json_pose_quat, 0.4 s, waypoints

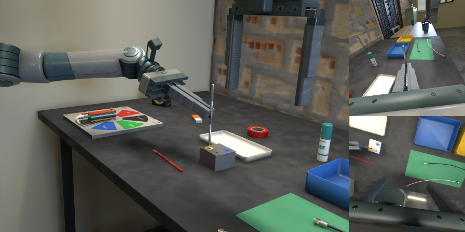R 625 -201 229, 0 0 -100, 0 -100 0, 128. L 717 14 128, 17 -92 -34, -98 -19 0, 5. Camera 131 -545 343, 63 73 -27, 76 -65 4
{"right": {"position": [0.625, -0.201, 0.229], "rotation": [0.000, 1.000, 0.000, -0.001], "gripper": 0.128}, "left": {"position": [0.717, 0.014, 0.128], "rotation": [0.366, 0.631, -0.522, 0.441], "gripper": 0.005}}

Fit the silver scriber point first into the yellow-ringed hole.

{"right": {"position": [0.625, -0.202, 0.229]}, "left": {"position": [0.717, 0.014, 0.107], "rotation": [0.366, 0.631, -0.522, 0.442], "gripper": 0.000}}
